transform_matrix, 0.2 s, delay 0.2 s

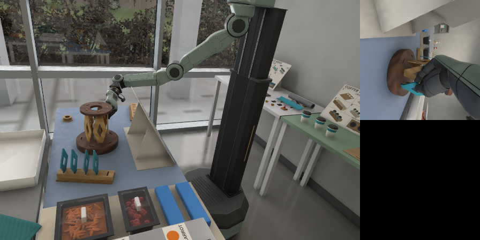R 750 -224 869, 77 6 -63, -1 100 9, 0, tips 19 48 149, 30 66 150, 7 66 150, -14 52 67. Base. Camera 1070 973 1486, -52 -73 -44, -84 54 11
matrix: -0.633 -0.009 0.774 0.750 0.061 0.996 0.062 -0.224 -0.772 0.087 -0.630 0.869; gripper: 0.000; thumb: 0.019 0.048 0.149; index: 0.030 0.066 0.150; middle: 0.007 0.066 0.150; ring: -0.014 0.052 0.067
base: 0.000 0.000 0.000

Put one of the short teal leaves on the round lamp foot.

matrix: -0.636 -0.009 0.772 0.750 0.042 0.998 0.046 -0.222 -0.771 0.061 -0.634 0.857; thumb: 0.020 0.065 0.142; index: 0.029 0.057 0.146; middle: 0.007 0.057 0.145; ring: -0.014 0.052 0.068
